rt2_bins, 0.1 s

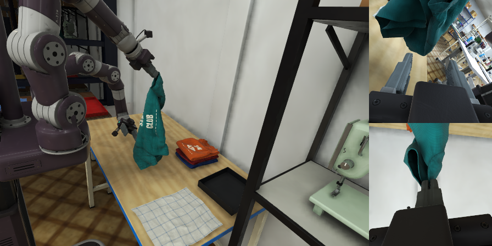R 431 -22 515, 72 14 -68, -29 95 -11, 2. L 389 112 163, -14 -99 -8, -82 8 56, 59. Base. Camera 8 -829 711, 55 73 -41, 82 -56 11

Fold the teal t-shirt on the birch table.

0 128 128 128 128 128 128 254 127 127 128 127 130 127 95 128 128 128
